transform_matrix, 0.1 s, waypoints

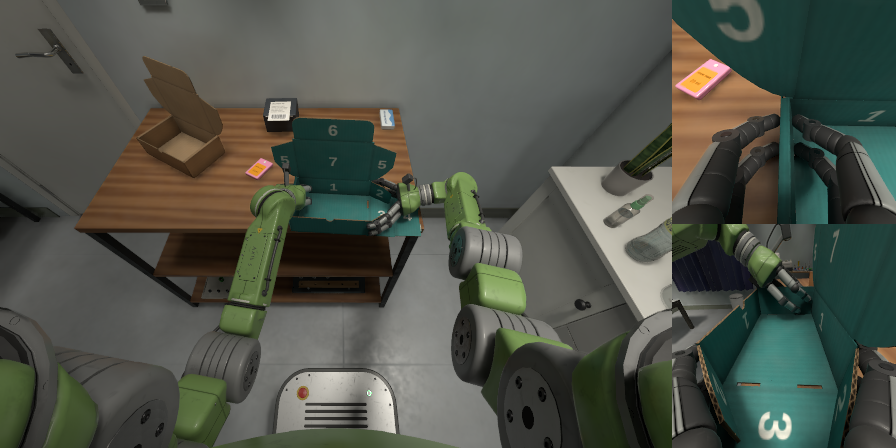R 598 -92 840, 0 96 -28, 100 0 0, 126, tips 19 -87 137, 18 73 144, -18 73 146, -18 -86 139. L 646 123 839, 74 -5 -67, -7 -100 0, 11, tips 18 15 147, 18 -12 147, -18 -12 147, -18 20 147. Base. Head 0 56. Camera 104 -1 1476, 56 0 -83, 0 -100 0
right matrix: 0.000 1.000 0.005 0.598 0.279 -0.005 0.960 -0.092 0.960 0.001 -0.279 0.840; gripper: 0.126; thumb: 0.019 -0.087 0.137; index: 0.018 0.073 0.144; middle: -0.018 0.073 0.146; ring: -0.018 -0.086 0.139
left matrix: 0.670 -0.073 0.739 0.646 -0.050 -0.997 -0.053 0.123 0.741 -0.002 -0.672 0.839; gripper: 0.011; thumb: 0.018 0.015 0.147; index: 0.018 -0.012 0.147; middle: -0.018 -0.012 0.147; ring: -0.018 0.020 0.147
base: 0.000 0.000 0.000
head: 0.002 0.980

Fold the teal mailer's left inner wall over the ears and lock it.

right matrix: 0.003 1.000 0.013 0.597 0.278 -0.013 0.960 -0.091 0.961 0.001 -0.278 0.839; thumb: 0.018 -0.073 0.143; index: 0.018 0.054 0.149; middle: -0.018 0.037 0.152; ring: -0.018 -0.052 0.149
left matrix: 0.670 -0.073 0.739 0.646 -0.050 -0.997 -0.053 0.122 0.741 -0.002 -0.672 0.839; gripper: 0.001; thumb: 0.018 -0.008 0.135; index: 0.018 0.019 0.129; middle: -0.018 0.017 0.129; ring: -0.018 -0.013 0.132
base: 0.000 0.000 0.001
head: 0.018 0.982
